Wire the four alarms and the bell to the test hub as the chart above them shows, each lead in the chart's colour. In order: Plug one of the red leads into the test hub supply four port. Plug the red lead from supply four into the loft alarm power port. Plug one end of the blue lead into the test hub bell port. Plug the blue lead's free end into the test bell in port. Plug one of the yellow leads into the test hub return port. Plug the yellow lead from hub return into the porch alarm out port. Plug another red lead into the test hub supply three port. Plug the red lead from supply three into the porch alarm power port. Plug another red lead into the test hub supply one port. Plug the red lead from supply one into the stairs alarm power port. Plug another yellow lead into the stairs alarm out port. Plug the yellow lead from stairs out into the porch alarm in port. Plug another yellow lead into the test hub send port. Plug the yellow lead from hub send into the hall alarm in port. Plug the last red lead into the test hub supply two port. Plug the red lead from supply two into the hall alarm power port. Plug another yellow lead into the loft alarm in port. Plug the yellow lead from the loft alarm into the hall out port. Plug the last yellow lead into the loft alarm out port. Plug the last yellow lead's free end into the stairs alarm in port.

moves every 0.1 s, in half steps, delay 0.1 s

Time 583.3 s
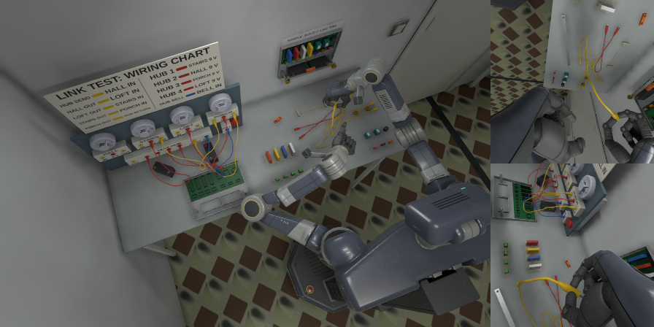C570 R583772410515598490407518533000t518535606i519556608m506545563r489543556l478542551e648766376 L586761379533500594476403509016t515475624i516432625m506457575r490460566l478461559e504768305

hold
R503500499
L503500499
hold
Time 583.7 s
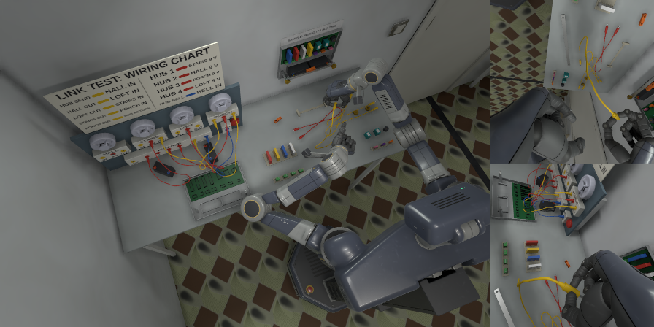C570 R582773410515598490407518533000t518535606i519556608m506545563r489543556l478542551e648767376 L585761379533500594476403509016t515475624i516432625m506457575r490460566l478461559e504768305

hold
hold
hold
hold
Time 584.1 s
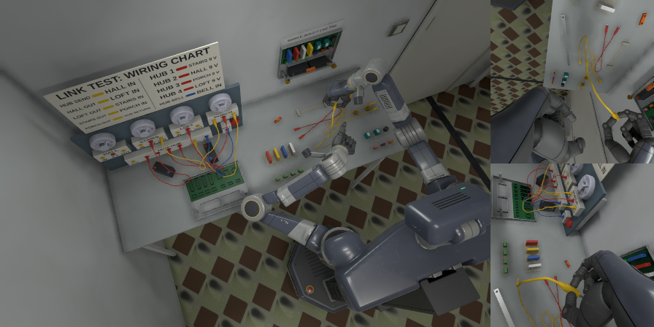C570 R583773410515598490407518533000t518535606i519556608m506545563r489543556l478542551e648767376 L585761379533500594476403509016t515475624i516432625m506457575r490460566l478461559e504768305

hold
hold
hold
L501504509
L500510523500498500500
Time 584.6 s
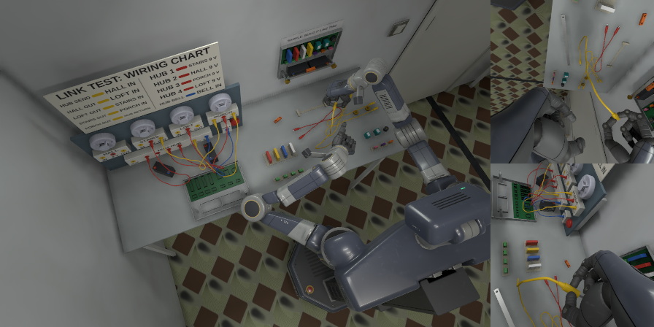C570 R583773410515598490407518533000t518535606i519556608m506545563r489543556l478542551e648767376 L585761380533500594476403509016t515475624i516432625m506457575r490460566l478461559e505769305

L502520541e508504512
L501526554497498501500
L494526555497496501500
L489524551
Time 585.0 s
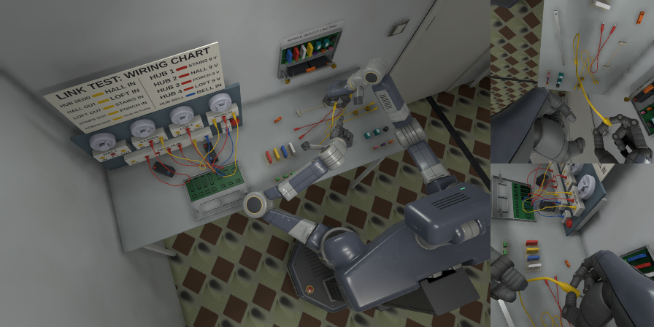C570 R583773411515598490407518533000t518535606i519556608m506545563r489543556l478542551e648767376 L584766391531501595476403509016t515475624i516432625m506457575r490460566l478461559e507770308

L482518542
L477512534
L483506528
L493502525
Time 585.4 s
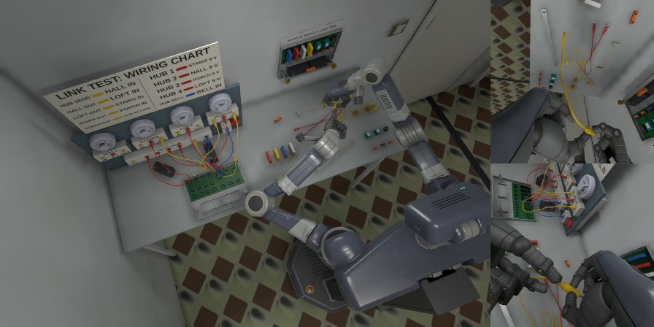C570 R583773410515598490407518533000t518535606i519556608m506545563r489543556l478542551e649767376 L580770400531501595476403509016t515475624i516432625m506457575r490460566l478461559e508772309

L500500517
R503500499 L505500510
hold
hold
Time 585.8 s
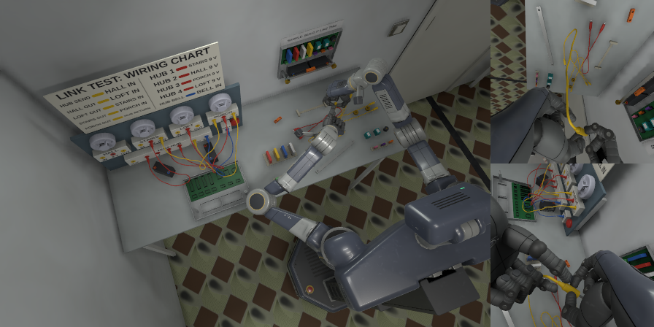C570 R583773411515598490407518533000t518535606i519556608m506545563r489543556l478542551e648767376 L580770403531501595476403509016t515475624i516432625m506457575r490460566l478461559e509772310

hold
hold
hold
hold
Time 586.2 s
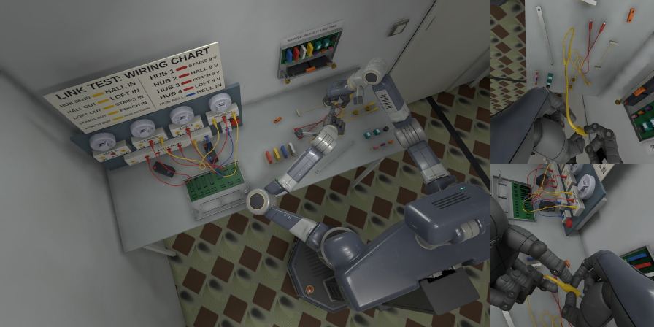C570 R583773411515598490407518533000t518535606i519556608m506545563r489543556l478542551e648767376 L580770403531501595476403509016t515475624i516432625m506457575r490460566l478461559e509772310

hold
hold
hold
hold
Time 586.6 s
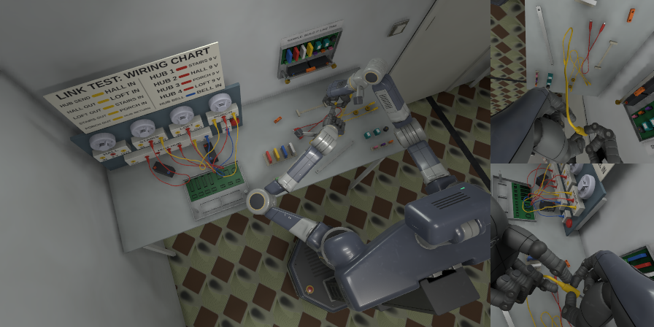C570 R583773411515598490407518533000t518535606i519556608m506545563r489543556l478542551e648767376 L580770403531501595476403509016t515475624i516432625m506457575r490460566l478461559e509772310

hold
hold
hold
hold
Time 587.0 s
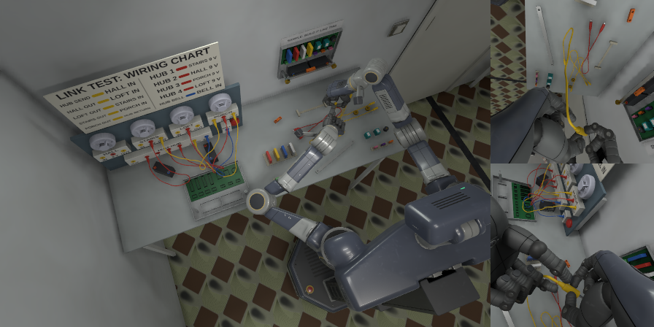C570 R583773411515598490407518533000t518535606i519556608m506545563r489543556l478542551e648767376 L580770403531501595476403509016t515475624i516432625m506457575r490460566l478461559e509772310

hold
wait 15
Rt500511495i502487492
Lt500497500i500502500
L501498498t500495500i500504500
